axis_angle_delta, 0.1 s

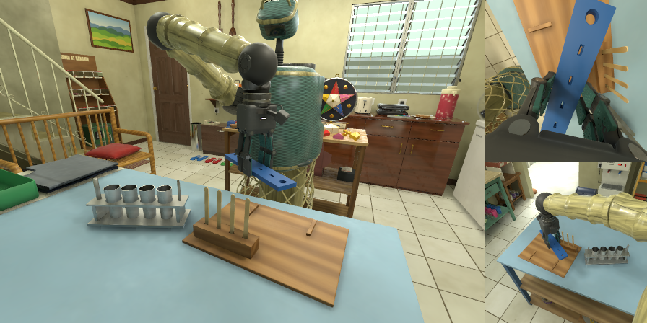R 694 188 168, 0 1 -100, 85 -53 0, 47. Camera 1192 415 363, -84 -44 -32, -47 88 1

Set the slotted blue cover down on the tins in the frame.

position: 2.7 -4.2 0.1; rotation: 0.00 0.00 -1.00 21.0; gripper: 4.2
